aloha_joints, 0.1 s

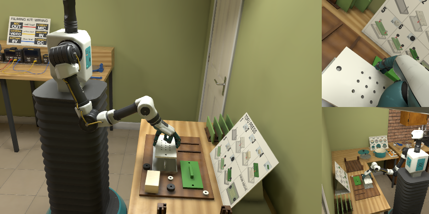R joints 15 3 103 2 -81 -2, 513 -249 106, 1 -4 -100, 100 3 1, 96, tips 15 -9 124, 24 101 125, 6 102 125, -10 42 56, -22 42 51. Torso joints 462. Base. Camera 497 -1363 816, -2 91 -42, 100 5 6
[0.265, 0.051, 1.801, 0.037, -1.410, -0.036, 1.00, 0.015, -0.009, 0.124, 0.024, 0.101, 0.125, 0.006, 0.102, 0.125, -0.010, 0.042, 0.056, -0.022, 0.042, 0.051, 0.462, 0.000, 0.000, 0.000]

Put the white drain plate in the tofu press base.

[0.256, 0.052, 1.786, 0.039, -1.386, -0.036, 0.84, 0.015, 0.009, 0.127, 0.023, 0.090, 0.127, 0.006, 0.095, 0.126, -0.010, 0.042, 0.057, -0.021, 0.041, 0.052, 0.462, 0.000, 0.000, 0.000]
